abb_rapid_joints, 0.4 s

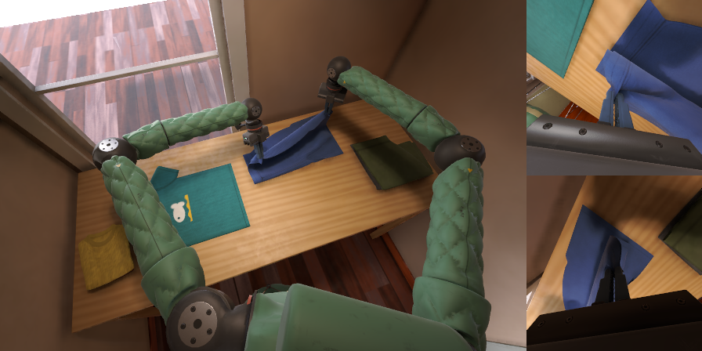R joints 93 19 -95 67 -85 91 -118, 957 -49 182, -6 -4 -100, -25 -97 5, 5. L joints 90 50 -100 100 117 -87 104, 708 227 116, -44 -24 -87, 78 -58 -24, 5. Torso joints 648. Base. Camera 138 126 1001, 47 7 -88, 15 -99 0
T_ROB_R: MoveAbsJ [92.8,19.3,-94.7,67.1,-85.5,91.1,-117.8], vmax, fine, tool0;
T_ROB_R: g_MoveTo 4.7;
T_ROB_L: MoveAbsJ [89.9,49.8,-99.7,100.4,117.0,-86.8,104.2], vmax, fine, tool0;
T_ROB_L: g_MoveTo 4.5;
Set_torso [647.7];
Set_base [0.0,0.0,0.0];

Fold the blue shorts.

T_ROB_R: MoveAbsJ [96.2,22.4,-95.8,73.2,-81.9,95.3,-101.9], vmax, fine, tool0;
T_ROB_R: g_MoveTo 6.6;
T_ROB_L: MoveAbsJ [92.1,50.3,-100.4,103.9,118.5,-86.5,116.5], vmax, fine, tool0;
T_ROB_L: g_MoveTo 0.0;
Set_torso [646.9];
Set_base [0.1,0.1,0.0];
